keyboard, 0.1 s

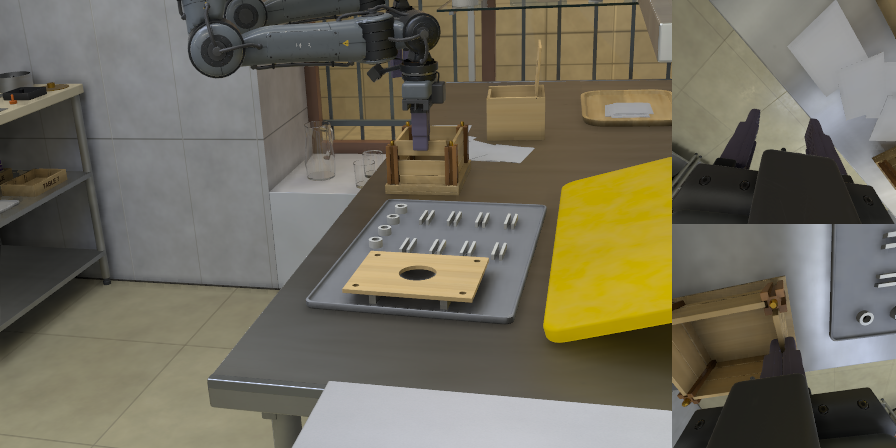R 132 425 1587, 0 100 0, -27 0 -96, 5. L 135 382 2065, 0 100 0, 40 0 -92, 56. Base. Camera 523, -2 34 94, 100 7 0

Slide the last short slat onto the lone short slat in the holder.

R> f4 z21
